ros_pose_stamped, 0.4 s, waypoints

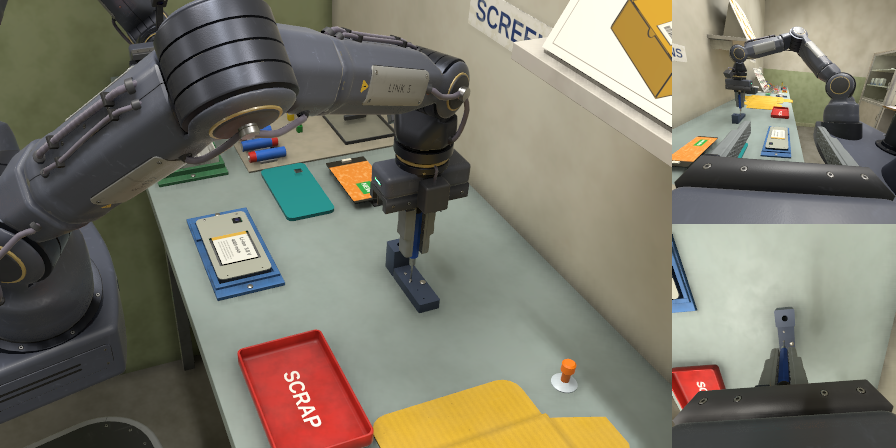R 493 -337 77, 0 0 -100, 98 -21 0, 12. L 371 100 163, -21 -98 0, -98 21 0, 94. Base. Camera -14 -908 640, 46 68 -58, 83 -55 1
right_pose: {position: {x: 0.4929, y: -0.3369, z: 0.0771}, orientation: {x: -0.777, y: -0.629, z: 0.000, w: 0.001}}
right_gripper: {position: 0.0121}
left_pose: {position: {x: 0.3711, y: 0.0996, z: 0.1634}, orientation: {x: 0.444, y: -0.549, z: 0.447, w: 0.549}}
left_gripper: {position: 0.0936}
base: {forward: 0.0000, left: 0.0000, turn_left: 0.000}

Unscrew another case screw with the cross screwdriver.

right_pose: {position: {x: 0.4928, y: -0.3370, z: 0.0836}, orientation: {x: -0.777, y: -0.629, z: 0.000, w: 0.001}}
right_gripper: {position: 0.0003}
left_pose: {position: {x: 0.3713, y: 0.0996, z: 0.1633}, orientation: {x: 0.444, y: -0.549, z: 0.447, w: 0.549}}
base: {forward: -0.0001, left: -0.0001, turn_left: 0.000}
